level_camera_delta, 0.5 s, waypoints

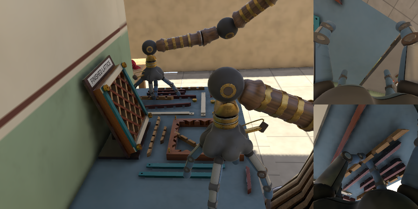R -73 673 1571, 0 100 0, 22 0 98, 6, tips 0 -13 178, 144 0 158, 0 13 179, -139 0 161. L 136 543 641, 0 100 0, 89 0 -46, 195, tips 0 110 179, 110 0 179, 0 -110 179, -110 0 179. Base. Camera 713, -4 42 91, 100 9 0

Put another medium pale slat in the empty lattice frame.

R539451445500472500494t500513492i500500500m500480487r498500499 L500500500 B500500500
